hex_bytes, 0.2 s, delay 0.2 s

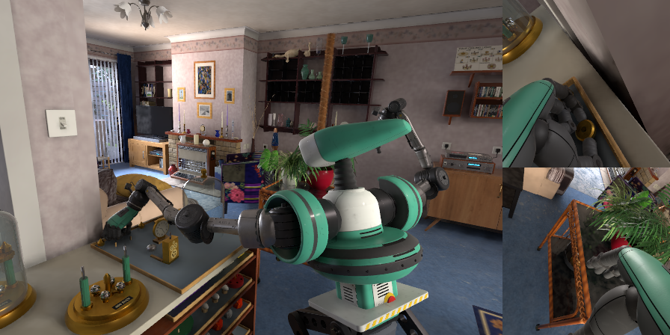R 534 176 1240, 1 100 0, -47 0 88, 96, tips 15 -12 123, 21 106 124, 4 106 125, -13 107 122, -28 104 102. L -491 521 967, -11 99 9, 63 0 78, 12, tips 17 -27 106, 18 -64 108, 6 -43 74, -10 -40 66, -21 -39 60. Base. Camera 1332, 1 22 97, 100 -4 0

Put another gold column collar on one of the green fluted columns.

8008008008008008000008008008008008008008008008008008008008008008008068057A5800800800FFF7FF7CB7E880C8327E68008007DF8008007E180C8007E0800800800
